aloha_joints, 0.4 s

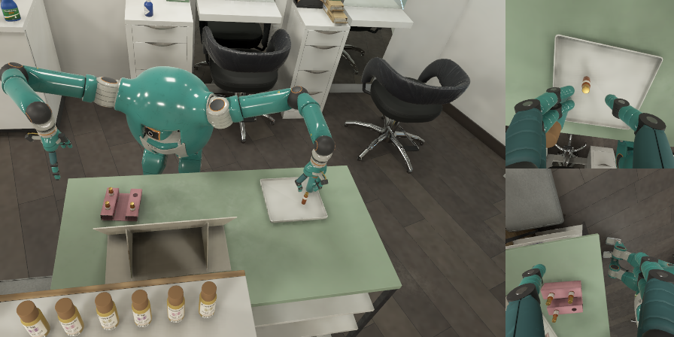R joints 140 95 -90 113 -60 97 39, 422 -292 149, -8 6 -99, -98 -17 7, 126, tips 0 -75 145, 12 74 147, -12 74 147. L joints 105 129 -80 90 -70 93 -79, 332 627 107, -1 -2 -100, 40 -92 1, 44, tips 0 31 146, 12 -30 146, -12 -30 147. Torso joints 356. Base. Camera 1370 344 1265, -69 4 -73, -9 99 13
[1.838, 2.244, -1.388, 1.565, -1.216, 1.626, -1.383, 0.35, 0.000, 0.031, 0.146, 0.012, -0.030, 0.146, -0.012, -0.030, 0.147, 2.448, 1.664, -1.579, 1.978, -1.053, 1.696, 0.677, 1.00, 0.000, -0.075, 0.145, 0.012, 0.074, 0.147, -0.012, 0.074, 0.147, 0.356, 0.000, 0.000, 0.000]

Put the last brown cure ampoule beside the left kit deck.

[1.823, 2.246, -1.425, 1.563, -1.217, 1.576, -1.405, 0.35, 0.000, 0.031, 0.146, 0.012, -0.029, 0.146, -0.012, -0.029, 0.146, 2.448, 1.663, -1.579, 1.978, -1.053, 1.696, 0.678, 1.00, 0.000, -0.075, 0.146, 0.012, 0.073, 0.147, -0.012, 0.073, 0.147, 0.356, 0.000, 0.000, 0.000]
